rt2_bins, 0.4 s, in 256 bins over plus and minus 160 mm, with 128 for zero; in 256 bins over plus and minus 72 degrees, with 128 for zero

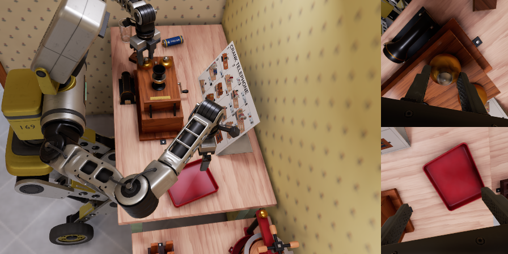R 460 -221 922, 0 0 -100, 0 -100 0, 110. L 323 229 891, 0 0 -100, 82 58 0, 42. Base. Camera 253 -725 1844, 17 54 -83, 98 -16 10

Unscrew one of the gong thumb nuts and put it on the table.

0 128 128 128 128 128 128 0 128 128 127 128 128 128 250 128 128 128
